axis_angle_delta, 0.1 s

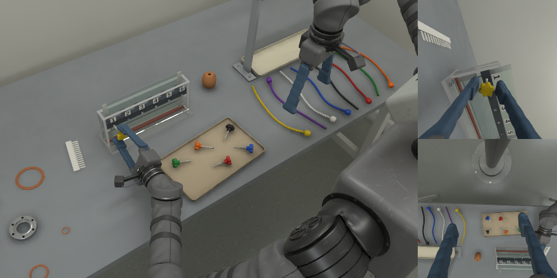R 327 -94 377, 0 0 -100, -6 100 0, 124. L 714 193 97, 99 -14 0, -6 -40 91, 35. Camera -41 622 1118, 44 -46 -77, -69 -72 5

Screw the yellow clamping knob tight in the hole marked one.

left position: 0.0 0.0 0.0; rotation: 0.99 -0.15 0.00 23.3; gripper: 2.0
